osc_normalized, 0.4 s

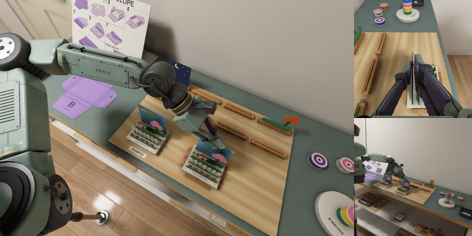R 628 -204 144, 16 -78 -60, -98 -20 0, 5. Base. Camera 382 -220 583, 44 31 -84, 64 -76 6

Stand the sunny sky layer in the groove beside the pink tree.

[-0.005, 0.026, 0.409, 0.000, 0.000, 0.000, 0.25, 0.000, 0.000, 0.000]
